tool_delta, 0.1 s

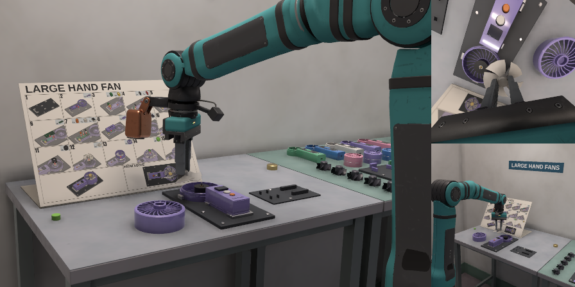R -68 287 1119, 0 100 0, -29 0 -96, 22. Camera 373, 0 20 98, 100 -2 0

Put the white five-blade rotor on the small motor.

R526456506501500484492
